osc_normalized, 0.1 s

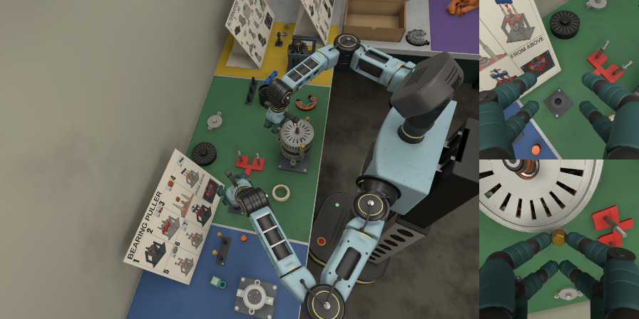R 486 -28 175, 9 -1 -100, 10 99 0, 14, tips 18 -15 131, 19 15 130, -19 7 131, -19 -8 130. L 494 299 236, 61 -28 -74, -42 -91 0, 47, tips 19 32 131, 19 -32 131, -19 -32 131, -19 32 131. Base. Camera 168 585 1198, 32 -36 -88, -87 -48 -12

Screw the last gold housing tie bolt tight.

[0.000, 0.000, 0.000, 0.000, 0.000, 0.000, 0.56, 0.000, -0.013, 0.000, 0.000, 0.000, 0.000, 0.000, 0.006, -0.002, 0.000, 0.000, 0.000, 0.000, 0.000, 0.000, 0.000, 0.000, 0.000, 0.15, 0.000, 0.000, 0.000, 0.000, 0.000, 0.000, 0.000, 0.000, 0.000, 0.000, 0.000, 0.000, 0.000, 0.000, 0.000]
